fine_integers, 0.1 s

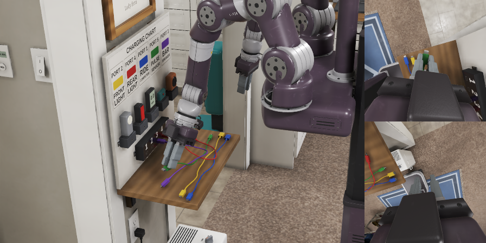R 348 -347 130, 18 -2 -98, -17 -99 -1, 27. L 426 190 105, 22 45 -87, 90 -44 1, 16. Base. Camera -161 1501 983, 34 -82 -46, -93 -36 -4
34822,-34695,12990,31106,-2691,2791,2671,42572,19004,10535,-23733,-14870,-6392,1575,0,0,0

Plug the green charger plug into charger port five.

34864,-34701,13027,31094,-2696,2812,2671,42972,18033,12140,-24958,-13169,-6818,0,-1,-1,-1
